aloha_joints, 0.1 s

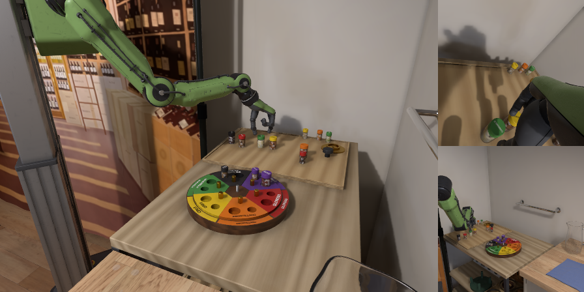R joints 30 7 66 -60 8, 656 -230 82, -1 -1 -100, 99 -17 0, 27, tips 15 17 124, 15 76 126, 6 43 74, -10 40 66. Torso joints 889. Base. Camera 52 -1063 444, 41 83 -38, 89 -45 -2
[0.531, 0.114, 1.147, -1.044, 0.142, 0.29, 0.015, 0.017, 0.124, 0.015, 0.076, 0.126, 0.006, 0.043, 0.074, -0.010, 0.040, 0.066, 0.889, 0.000, 0.000, 0.000]

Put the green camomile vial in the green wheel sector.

[0.531, 0.112, 1.147, -1.045, 0.141, 0.29, 0.015, 0.017, 0.124, 0.015, 0.076, 0.126, 0.006, 0.043, 0.074, -0.010, 0.040, 0.066, 0.888, 0.000, 0.000, 0.000]
